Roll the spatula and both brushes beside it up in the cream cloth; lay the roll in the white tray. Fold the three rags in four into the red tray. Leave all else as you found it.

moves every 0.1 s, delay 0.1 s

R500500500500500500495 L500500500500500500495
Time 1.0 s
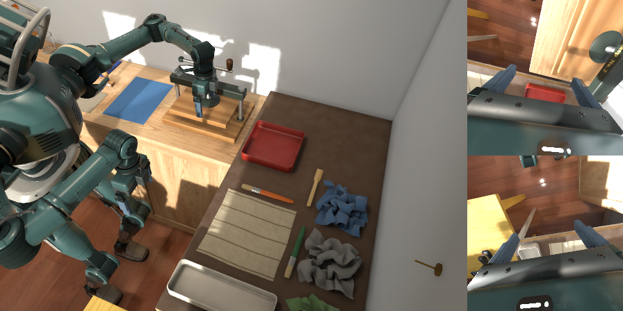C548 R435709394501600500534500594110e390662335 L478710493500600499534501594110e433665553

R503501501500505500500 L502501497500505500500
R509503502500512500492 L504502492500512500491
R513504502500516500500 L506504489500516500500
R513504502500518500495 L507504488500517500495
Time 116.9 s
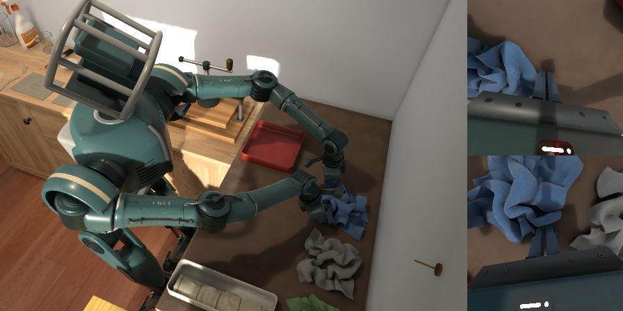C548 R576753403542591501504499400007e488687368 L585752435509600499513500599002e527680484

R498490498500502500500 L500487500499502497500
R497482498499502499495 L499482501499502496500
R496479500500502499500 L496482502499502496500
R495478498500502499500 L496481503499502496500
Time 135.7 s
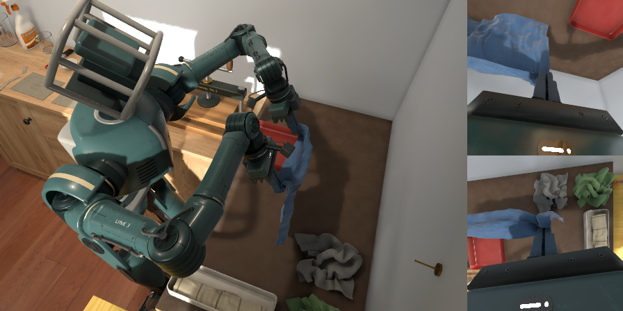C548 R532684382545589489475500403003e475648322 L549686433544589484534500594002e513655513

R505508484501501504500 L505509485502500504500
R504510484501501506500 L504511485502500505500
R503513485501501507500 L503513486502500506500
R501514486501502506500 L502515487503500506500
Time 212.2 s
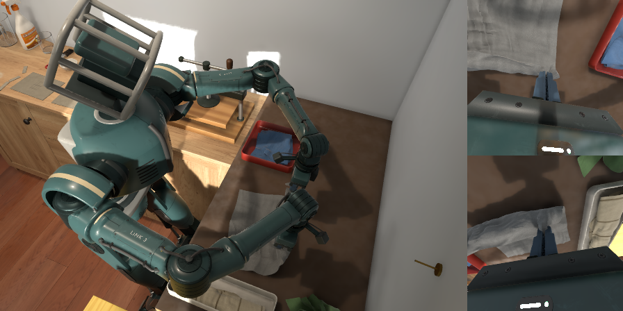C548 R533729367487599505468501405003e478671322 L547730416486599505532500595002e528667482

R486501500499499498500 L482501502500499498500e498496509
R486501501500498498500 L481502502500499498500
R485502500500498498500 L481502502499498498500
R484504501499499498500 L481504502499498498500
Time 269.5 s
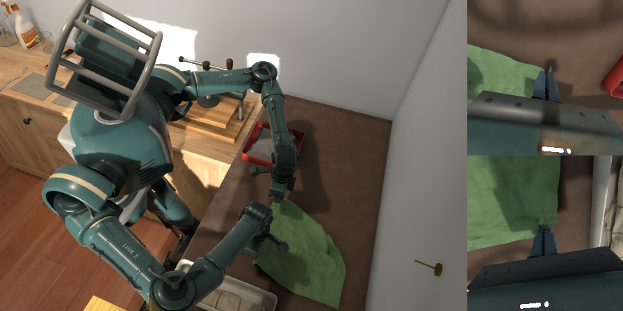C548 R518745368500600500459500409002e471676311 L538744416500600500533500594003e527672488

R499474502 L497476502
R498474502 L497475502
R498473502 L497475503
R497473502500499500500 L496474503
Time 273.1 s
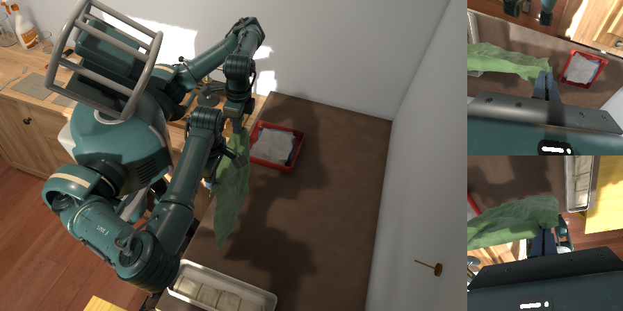C548 R488681384500600500466501406002e465641314 L504682433499600500534500594003e515644505

hold
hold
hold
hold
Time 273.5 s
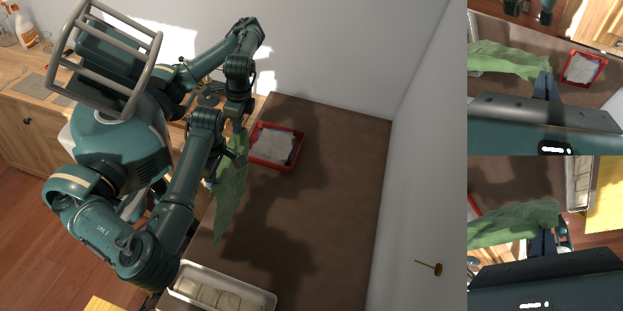C548 R488681384500600500466501406002e465641314 L504682433499600500534500594003e515644505

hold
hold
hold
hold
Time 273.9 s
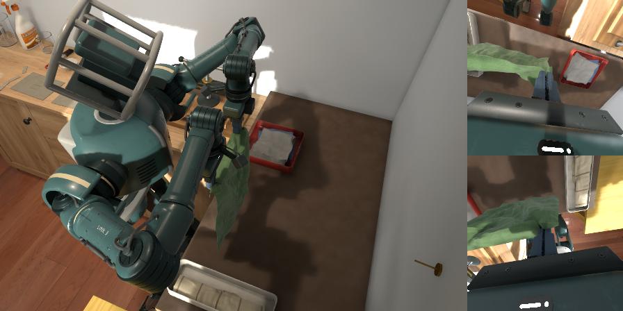C548 R488681384500600500466501406002e465641314 L504682433499600500534500594003e515644505

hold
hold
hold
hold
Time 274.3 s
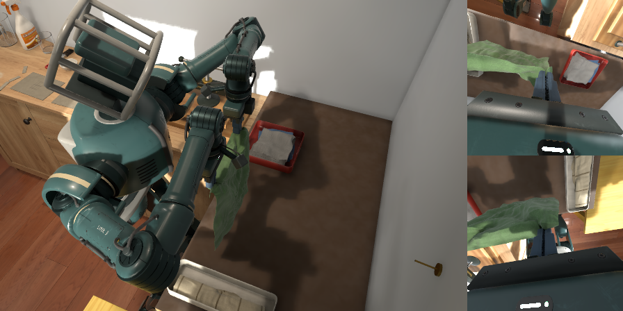C548 R488681384500600500466501406002e465641314 L504682433499600500534500594003e515644505

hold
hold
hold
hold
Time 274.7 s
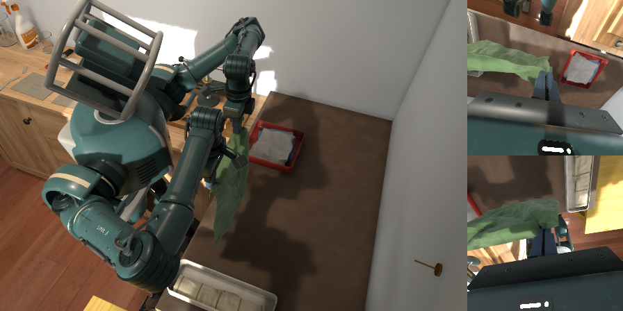C548 R488681384500600500466501406002e465641314 L504682433499600500534500594003e515644505

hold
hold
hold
R500501500 L500501500
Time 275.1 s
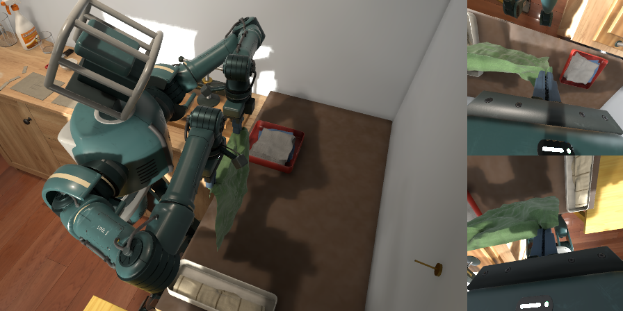C548 R488681384500600500466501406002e465641314 L504682433499600500534500594003e515644505

R502507499500500501500 L502507499
R505513498 L505513498500500501500
R507516498501500501500 L507517498501500502500
R508517498501500502500 L508517498501500502500
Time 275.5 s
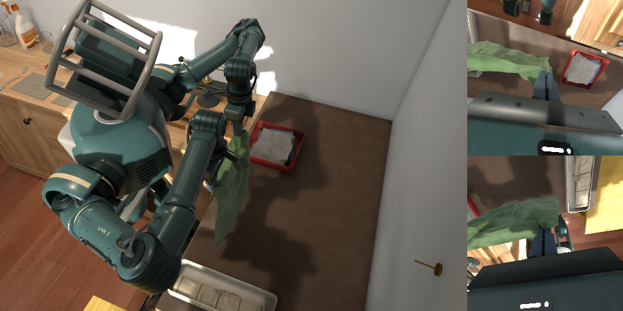C548 R489684384499600501466500406002e466644313 L506686432498600500534500594003e516647505

R509518497 L509517497
R509518497501500502500 L510518497500500501500
R510519497 L511519497500500502500
R512519496500500501500 L512519496501500502500e504507496
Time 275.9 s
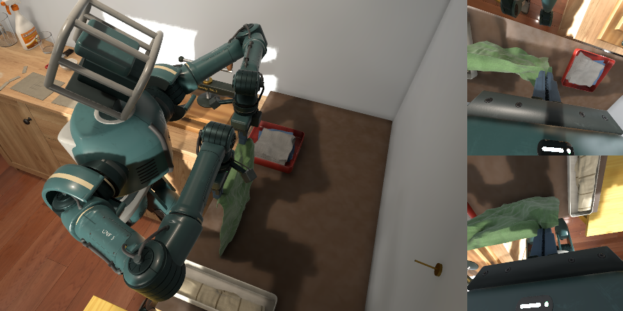C548 R493692382496600502466501406002e467649312 L510694431496600501534500594003e518651504

R512518496500500501500 L512518496e503504496
R512518496501499502500 L512518496500500501500
R513518496 L513518496500500502500
R515518496501500501500 L514518495
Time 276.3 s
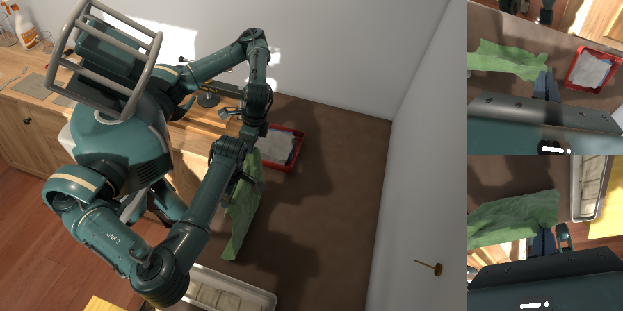C548 R498701380494600503467501406002e469655312 L515702429493600502533500594003e519654502

R515517496 L515517495501500501500
R514517495500500501500 L515517495
R515516495500500502500 L515517495500500501500
R516516496 L516516495500500501500
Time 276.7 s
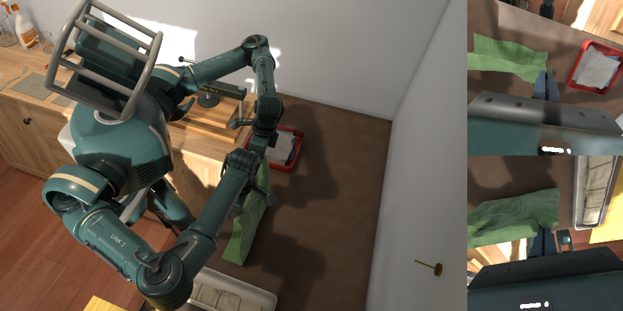C548 R505708378492600503466500406002e471659313 L521709427491600503533500594003e522658499

R516516495501500501500 L516516495500500502500
R516515494501500501500 L516515495
R517515495 L517515494501500501500
R517514495500500501500 L517514494501500501500
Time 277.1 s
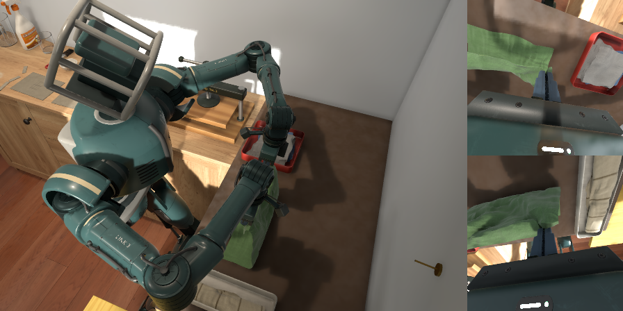C548 R513716376490599504466501406002e472663314 L530717424489599504533500594003e524662496

R517513495 L517513495500500501500
R518512494501500501500 L517513495500500501500
R518512495501500501500 L518512494500500501500
R518512494500500501500 L518511493500500501500
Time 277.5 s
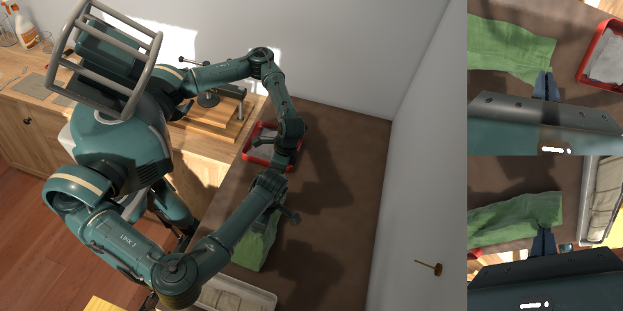C548 R520721373488599505466501406002e475667317 L536722422487599505533500594003e525665492

R518511494500500501500 L517510494501500501500e504501486
R517509495 L517509494
R517508494501500501500 L517508494500500501500
R517508495 L517508495
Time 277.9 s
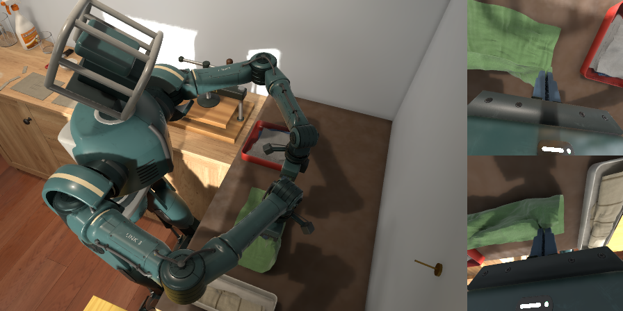C548 R527725371486599506466500406002e478669320 L544727419486599505533500594003e527666486

R517507495 L516507495500500501500
R516506495500500500500 L515506494
R515505495500500501500 L515505495500500501500
R514505495 L514505495
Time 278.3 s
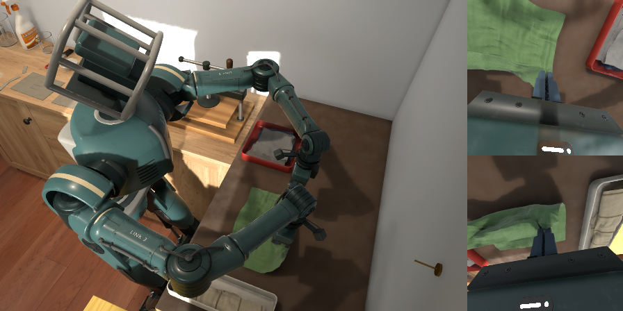C548 R535729368484599506467501406002e480671325 L552730417483598506533500594003e528668480

R509503497 L508503497
hold
L500499500
hold
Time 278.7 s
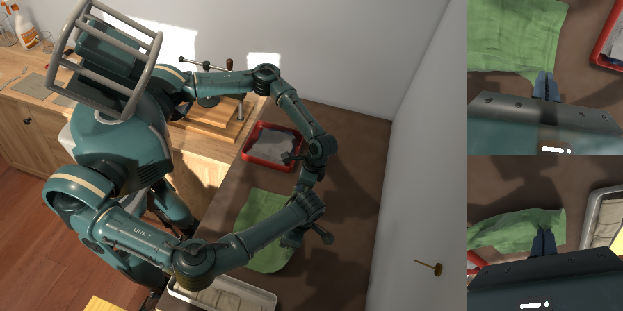C548 R537729367484598506467500406002e481672326 L554731416483598506533500594003e528669479

hold
hold
R494499501 L494499501500500499500
R487499503500501499500 L488499503
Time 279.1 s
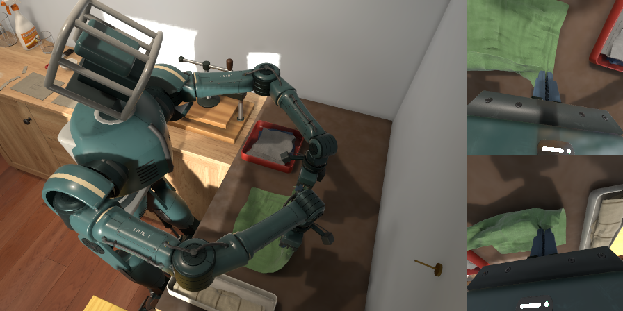C548 R536729367484599506466500406002e481672326 L552731416484599505533500594003e528669479

R483499504499500498500 L485499504500501498500
R482500504499500498500 L484500504500501498500
R482501504500500498500 L483502504499500498500
R481503504500500498500 L482503503499500498500e497496513
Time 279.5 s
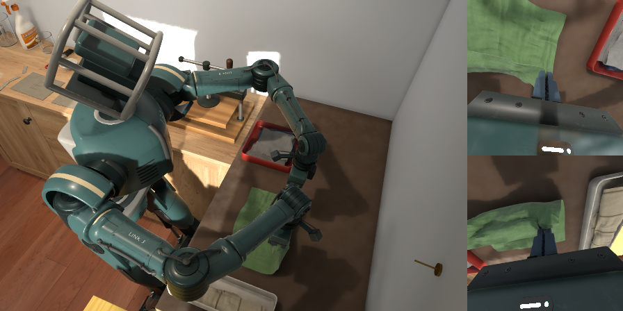C548 R529729369487599505466501406002e477671320 L546731418487599505534500594003e527668485

R480504504 L482504504
R481505504499501499500e493498490 L482505504499500499500
R481507504499501498500e494496492 L482507505499500498500
R481508505499500498500e494499492 L482508504
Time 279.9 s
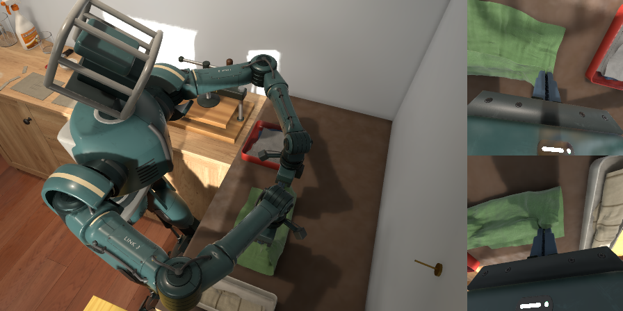C548 R520732371491600504465500406002e474670315 L537734420490599504534500594003e526668490

R481508504e494504492 L482509504500501498500
R481509504500500498500 L483509504499501498500
R481511504 L483511504499500498500
R483511504499500498500 L483512504499500498500
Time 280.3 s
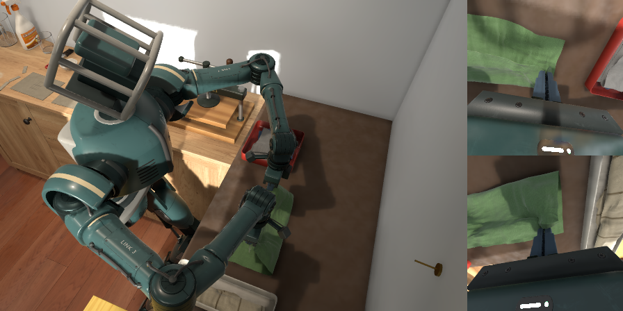C548 R512736373493600503465501406002e471672312 L530737421493600503535500594003e525669493

R484512504499500498500 L484513504499500498500
R484513504499500498500 L485513504500500498500
R485514504 L487514503500500498500
R486515503500501498500 L488515503499500498500
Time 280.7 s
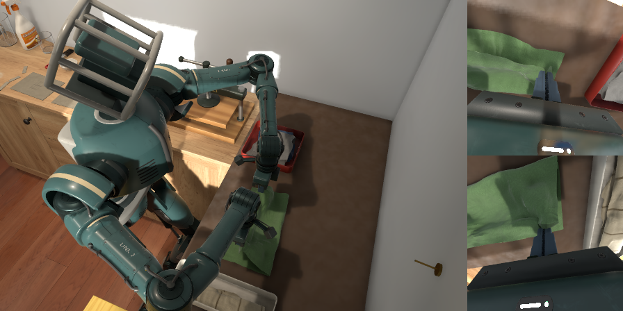C548 R506741375496600502465500406002e470674310 L523743423496600502535500594003e525672495

R488515503 L489515503499501498500
R490514503499500498500 L490514502499501498500
R492514502499500498500 L492514502499500498500
R493513502 L494513502
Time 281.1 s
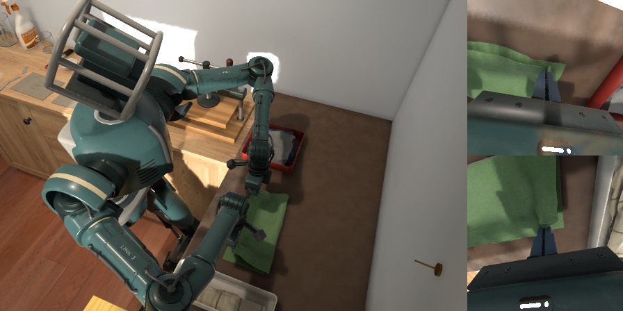C548 R501748376499600501465501406002e469677310 L519749424499600500535500594003e524675496

R496508501500500499500 L496508501500500499500
hold
R500500500 L500500500
hold
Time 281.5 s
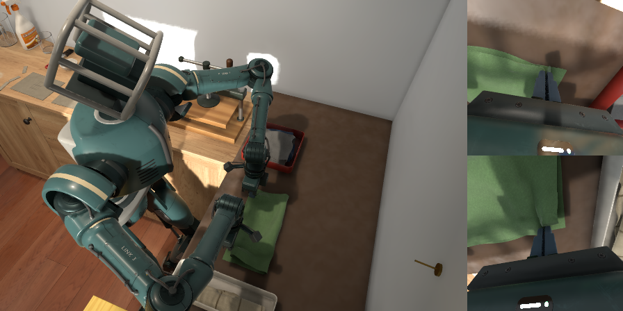C548 R500750377500600501465501406002e469679310 L518751425500600500535500594003e524676496

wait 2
R500502501 L500503499
R501504502 L499505498
R501505503 L498505498
R501505503 L498505497
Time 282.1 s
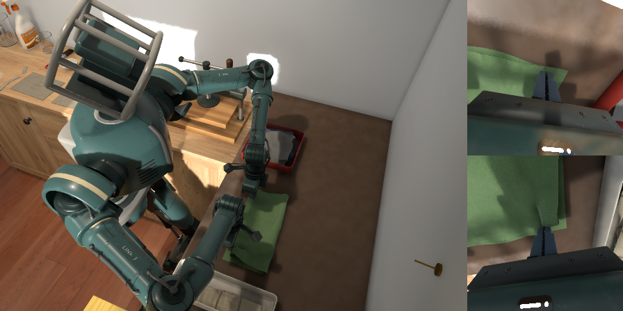C548 R501752378500600501465501406002e470679310 L518753424500600500535500594003e524677496

R501505503 L498504496
R501504504 L499504496
R501505503 L500505497
R500506501 L500505499
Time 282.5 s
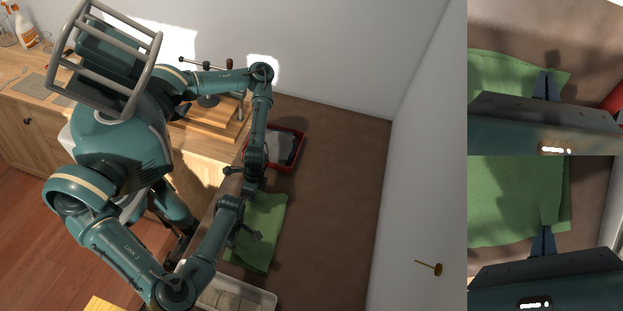C548 R501754379500600501465501407002e471681312 L517754422500600500535500594003e525678494

R500504500 L500504500e501497498
R500503500 Le501497498
hold
hold
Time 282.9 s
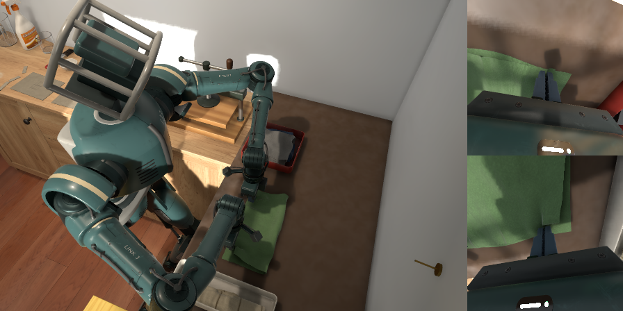C548 R501754379501600501465501407002e471681312 L517755422500600500535500594003e525677493

R499503498500500500505 L500504502500500501505
R499503496500500500508 L501504504500500500508
R499503495 L501504505
R499503495500500501507 L501504505500500500506
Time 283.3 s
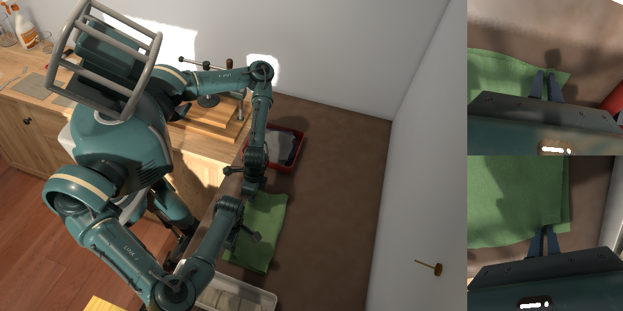C548 R501754378501600501465501406009e470681311 L517755423500600500535500594011e525677494

R498503495 L502503506
R498503495500500500506e498497498 L501503505501500501506
R498503494 L501503506
R498503494500500501506 L501503505500500500506
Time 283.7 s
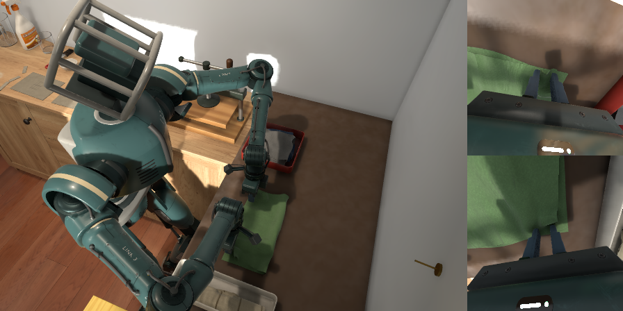C548 R500754376501600501465501406025e469680310 L518755425500600500535500594026e524677496

R498503495499500501500 L501503506
R498503495499500501506 L501503505501500500505
R498503494 L502503506
R498503495 L501503505
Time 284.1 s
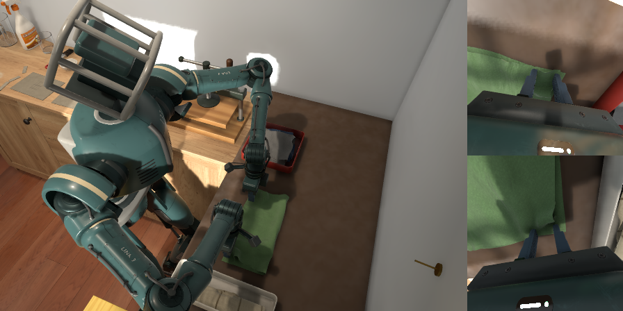C548 R500754374500600501465501406032e468680309 L519754427500600500535500594033e523677498

L501503504
hold
hold
R499491496 L501493502
R499480494 L501483500501500500505
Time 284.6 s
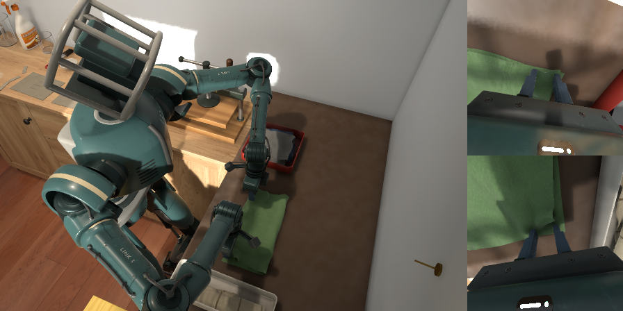C548 R499752373500600500465500406032e467679308 L519754428500600500535500594032e523676499

R499472493 L501477494
R499470489500500500503 L501477490500500500513
R499471483 L502482483
R499473478500499500504 L502487476500500500508
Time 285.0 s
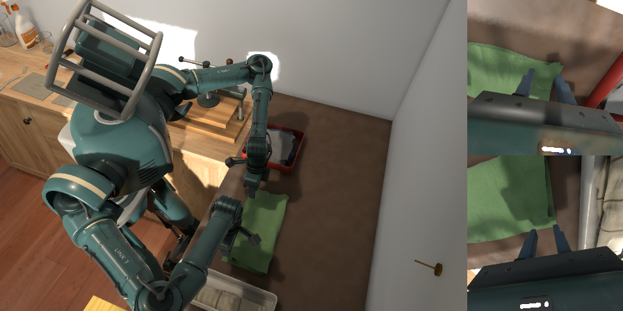C548 R499740368500600501465501406035e463672303 L520744423500600500535500594046e524672496

R499477473 L502492471
R499480470500500500503 L503495467500499500507
R498485468 L503500467
R498488466500500500504 L503503467500500500505e506500467
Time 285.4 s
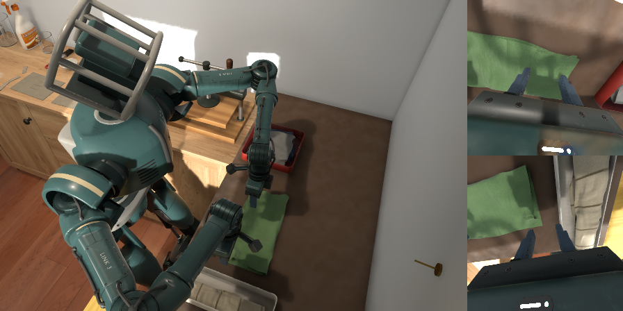C548 R498732358500600501465501406042e452668296 L520742411500600501534500594061e528672482

R499491466 L502505469
R499493466 L502506473499500500504
R499496468 L502508480
R499497469500499500504e479497492 L501509484
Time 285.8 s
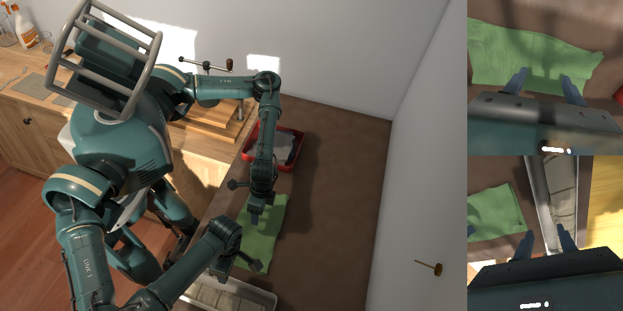C548 R497728341500600501465501406046e441668290 L521745398499600500534500594069e529674471

R499499471 L501509489
R500500474 L501509494
R500500485 L500506498
R500500495 L500502500
